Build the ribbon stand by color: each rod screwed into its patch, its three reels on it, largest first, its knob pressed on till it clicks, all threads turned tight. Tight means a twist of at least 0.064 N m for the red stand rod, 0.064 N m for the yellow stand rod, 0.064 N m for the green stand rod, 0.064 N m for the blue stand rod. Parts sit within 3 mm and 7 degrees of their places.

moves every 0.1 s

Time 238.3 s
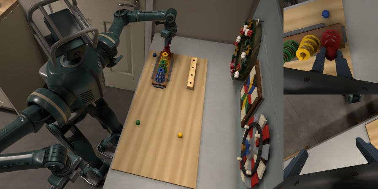C551 R435721328501600500547500588110e361679329 L543746558500600500565500576023e471703569

L500508500
L500505500
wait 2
L500505500
L500507500
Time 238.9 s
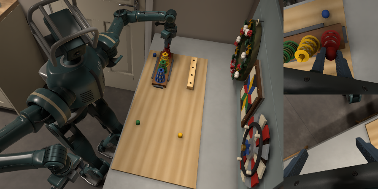C551 R435721328501600500547500588110e361679329 L543747558500600500565500576023e470703569

hold
hold
L500502500
L500499500
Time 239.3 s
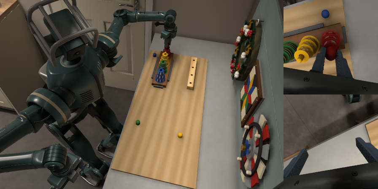C551 R435722328501600500547500588110e361679329 L543747558500600500565499576023e470703569

L500498500
hold
hold
L500499499
L500499499500500500513
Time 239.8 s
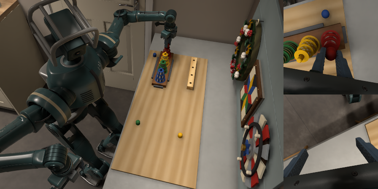C551 R435721328501600500547500588110e361679329 L543747558500600500565500576023e470703569

hold
L499500500
hold
L500500501
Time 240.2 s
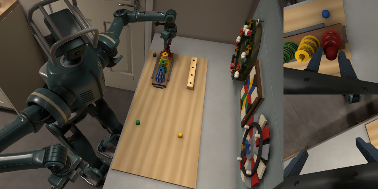C551 R435721328501600500547500588110e361679329 L543747558500600500565500576036e470703569

L500494500
L500487500
L497480501
L493479503500499500500e497495501
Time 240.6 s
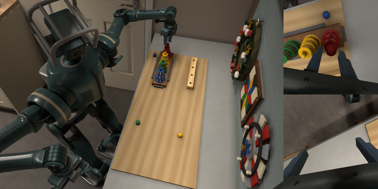C551 R435721328501600500547500588110e361679329 L542741558500600500565500576036e470703569

L484489506500496500500e485493503
L476506509500493501500e474493504
L470524512499489500500e463492504
L469537512500487500500e462496501
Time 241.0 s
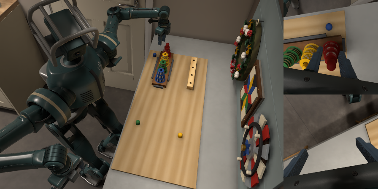C551 R435721328501600500547500588110e361679329 L532746562500600500555500584036e460700570

L472542511500488500500e467501500
L478539508500490500500e476504499
L486529506500493500500e485503499
L492518503e494504499
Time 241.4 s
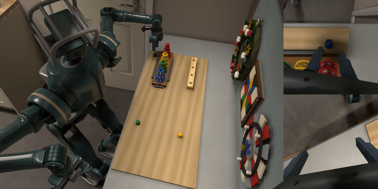C551 R435721328501600500547500588110e361679329 L524760565500600500544500590036e450701570

L497508501500499500500e496501500
L499503500e498499500
Le499500500
hold
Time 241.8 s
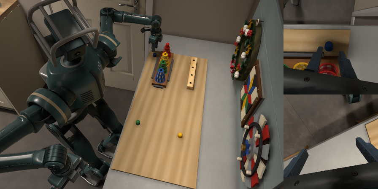C551 R435721328501600500547500588110e361679329 L523761565500600500543500590036e449701570

hold
L501505498
L502512496
L502520496
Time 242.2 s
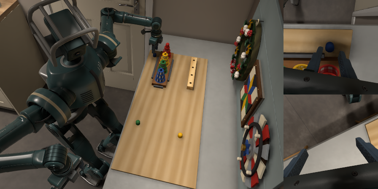C551 R435721328501600500547500588110e361679329 L524764564500600500543500590036e450701570

L501525497
L500523499
L500516500e503504500
L500508500e500504500
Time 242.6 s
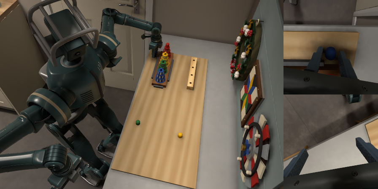C551 R435721328501600500547500588110e361679329 L524774564500600500543500590036e451702570

hold
hold
hold
L500500500500500500464
hold
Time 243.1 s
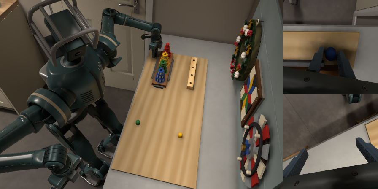C551 R435721328501600500547500588110e361680329 L524774564500600500543500590027e451703570

hold
hold
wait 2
L501496499
L501488499
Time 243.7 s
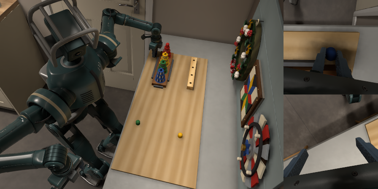C551 R435721328501600500547500588110e361680329 L524774564500600500543500590023e451702570

L501477491
L502465478
L504459465e508499500
L505458454
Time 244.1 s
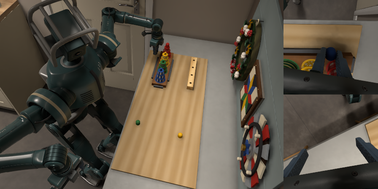C551 R435721328501600500547500588110e361679329 L525762557500600500543500590023e452701570

L506460448
L506464444
L506469441
L506474439e546500494
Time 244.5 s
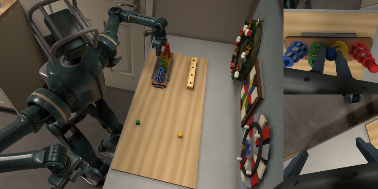C551 R435721328501600500547500588110e361679329 L528744532500600501543499590023e464699570

L506482439
L506490441
L504499452
L503506469
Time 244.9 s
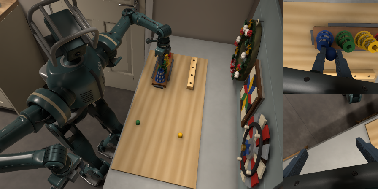C551 R435721328501600500547500588110e361679329 L530739508500600501543499590023e485698565

L502508485
hold
hold
hold
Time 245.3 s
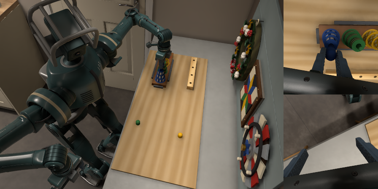C551 R435721328501600500547500588110e361679329 L530741504500600500543500590023e488698564

L500500500
hold
L499502501
L499504501
L499506501
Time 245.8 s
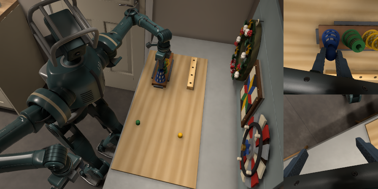C551 R435721328501600500547500588110e361679329 L530742504500600500543500590023e487698564

L500507501
L500508500
L500509500
L500509500
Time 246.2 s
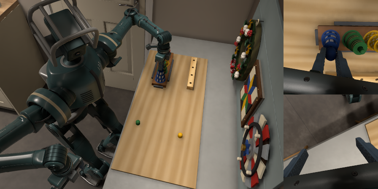C551 R435721328501600500547500588110e361679329 L530745504500600500543500590023e486698564

L500507500
L500504500
hold
hold
L500504500
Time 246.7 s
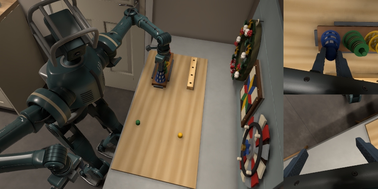C551 R435721328501600500547500588110e361679329 L530747504500600500543500590023e486698564

L500507500
hold
hold
L499508500
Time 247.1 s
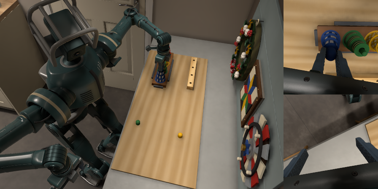C551 R435721328501600500547500588110e361679329 L530747504501600500543500590023e486698564

L499509500
hold
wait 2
L500503501
L500499501
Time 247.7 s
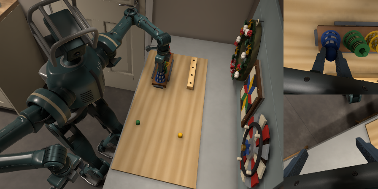C551 R435722328501600500547500588110e361679329 L530747504501600500543500590022e486698564

L500498501
hold
hold
hold
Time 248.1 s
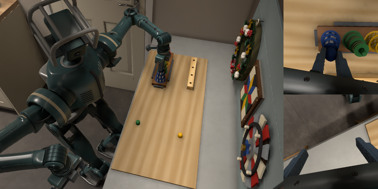C551 R435721328501600500547500588110e361679329 L530747504500600500543500590022e486698564

L500495500
L500490500
L500487500
L500488500
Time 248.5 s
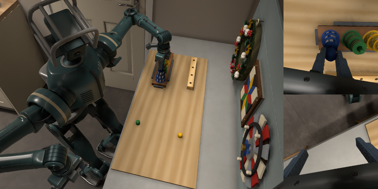C551 R435721328501600500547500588110e361679329 L530744504500600500543500590022e486698564

L500493499
hold
L500500500
hold
hold
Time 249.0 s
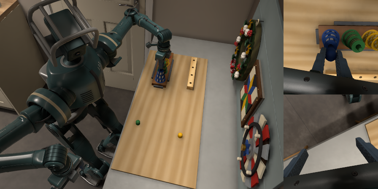C551 R435721328501600500547500588110e361679329 L530742504500600500543500590022e487698564

hold
L500502500
L500504500
L500506500
L500507500
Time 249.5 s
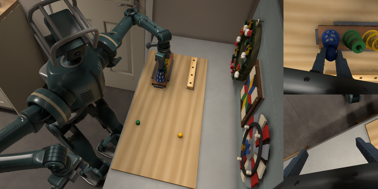C551 R435721328501600500547500588110e361679329 L530743504500600500543500590022e487698564

L500508500
L500509500
L500509500
L500508500
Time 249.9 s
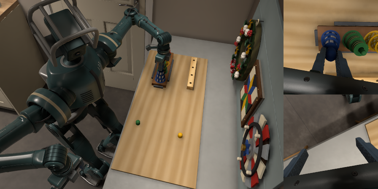C551 R435721328501600500547500588110e361679329 L530747504500600500543500590022e486698564

hold
hold
hold
L500502500500500500513
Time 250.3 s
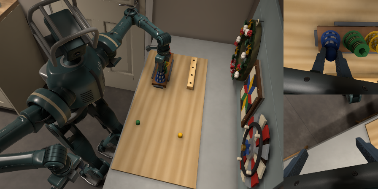C551 R435721328501600500547500588110e361679329 L530747504500600500543500590022e486698564

hold
hold
hold
L500496500
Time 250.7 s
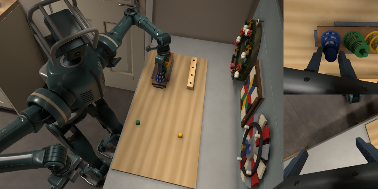C551 R435721328501600500547500588110e361679329 L530748504500600500543500590035e486698564

L500489500
L500484500
L500482500
L501486500
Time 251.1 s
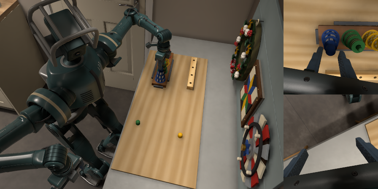C551 R435721328501600500547500588110e361679329 L530741504500600500543500590035e487698564

hold
L500499500
hold
L500500500500500500464
hold
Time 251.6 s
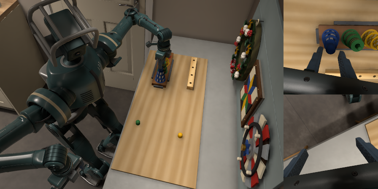C551 R435721328501600500547500588110e361679329 L530740504500600500543500590033e487698564

hold
hold
hold
hold
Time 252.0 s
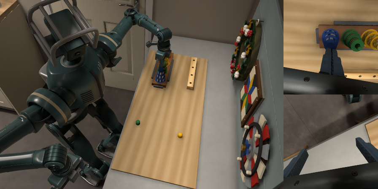C551 R435721328501600500547500588110e361679329 L530740504500600500543500590000e487698564

hold
hold
L500502500
L500505500
L500505500
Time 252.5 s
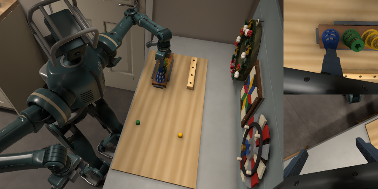C551 R435721328501600500547500588110e361679329 L530741504500600500543500590000e487698564

hold
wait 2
L500504500
L500506500
L499509500
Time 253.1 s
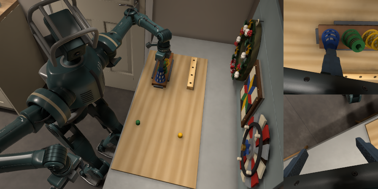C551 R435721328501600500547500588110e361679329 L530742504501600500543500590000e487698564

L499511500
hold
hold
L500502500
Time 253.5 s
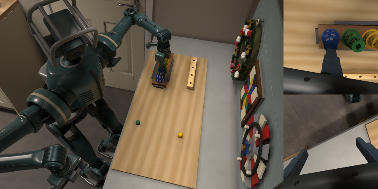C551 R435722328501600500547500588110e361679329 L530742504501600500543499590000e487698564

L499494499500500502537
L496487490
L490483479
L483489462
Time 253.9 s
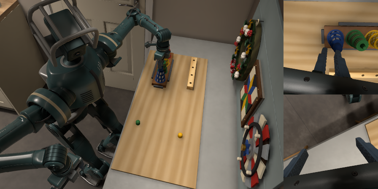C551 R435721328501600500547500588110e361679329 L527737498500600500543500590022e490698562

L478496448
Re500499500 L474504441e546496468
L473509440e548494461
L473513440
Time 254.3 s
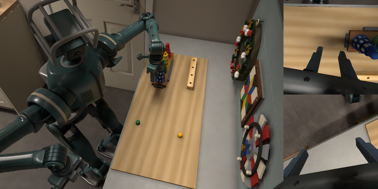C551 R435721328501600500547500588110e361679329 L517739473500600501543500590037e509696549

L473518440
L474520441
L473523441499500500500
L474525442
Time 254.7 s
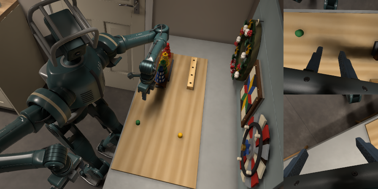C551 R435721328501600500547500588110e361679329 L506748448500600501543500590037e528697522

L475527444e519510428
L477527447
L480526453
L486521466
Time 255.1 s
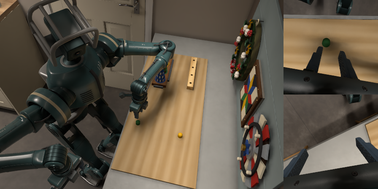C551 R435721328501600500547500588110e361679329 L496759427500600500543500590037e534703494

L491514479
L497507489
hold
hold
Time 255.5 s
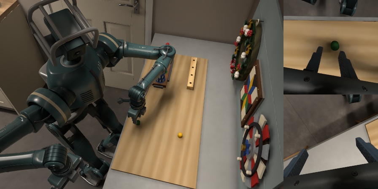C551 R435721328501600500547500588110e361679329 L495761423500600500543500590037e533705487

hold
hold
L501505503
L502512506
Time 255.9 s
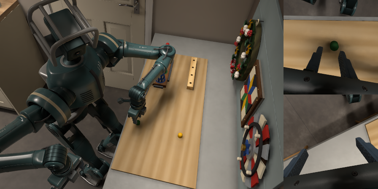C551 R435721328501600500547500588110e361679329 L495763424500600500543500590037e533706488

L503520507
L502525505
L501524503
L500517501
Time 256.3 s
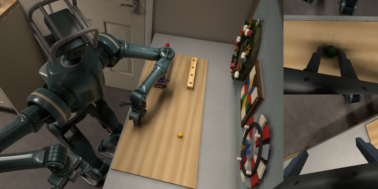C551 R435721328501600500547500588110e361679329 L496772426499600500543500590037e533711491

L500509500
hold
L500500500
hold
L500500500500500500463
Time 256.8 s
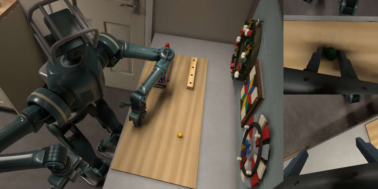C551 R435721328501600500547500588110e361679329 L496774426500600500543500590037e533712491

hold
hold
hold
L500498500
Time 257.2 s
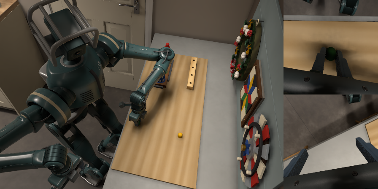C551 R435721328501600500547500588110e361679329 L496774426500600500543500590023e533712491

L500493500
L501485501e502487500
L504472507e503482509
L506461516e502477518
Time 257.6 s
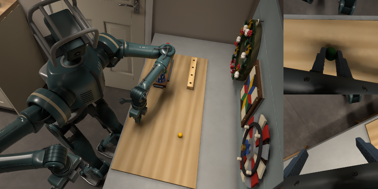C551 R435721328501600500547500588110e361679329 L497765428500600499543501590023e533708492

L511458528
L516462539
L520467546
L520473550
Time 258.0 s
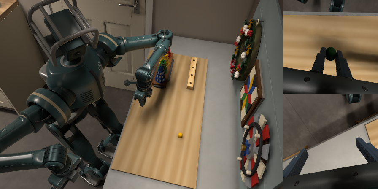C551 R435721328501600500547500588110e361679329 L504749445500600499543501590023e531699512

L521478553
L522482555
L523485555
L523487556
